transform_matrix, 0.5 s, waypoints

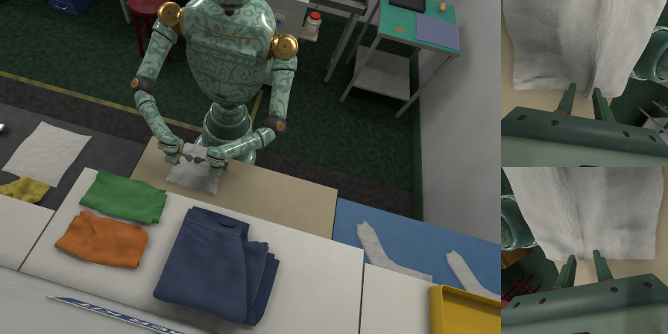R 490 -94 38, -21 0 -98, 98 1 -21, 32. L 486 102 37, -22 0 -98, -98 0 22, 32. Base. Camera 1035 282 1198, -46 -3 -89, -27 96 10
right matrix: -0.009 0.977 -0.214 0.490 1.000 0.010 0.004 -0.094 0.006 -0.214 -0.977 0.038; gripper: 0.032
left matrix: -0.003 -0.975 -0.221 0.486 -1.000 0.004 -0.004 0.102 0.005 0.221 -0.975 0.037; gripper: 0.032
base: 0.000 0.000 0.000

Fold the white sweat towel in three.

right matrix: -0.008 0.990 -0.142 0.513 1.000 0.008 -0.001 -0.095 0.000 -0.142 -0.990 0.053; gripper: 0.035
left matrix: -0.003 -0.988 -0.154 0.510 -1.000 0.004 -0.003 0.102 0.003 0.154 -0.988 0.052; gripper: 0.036
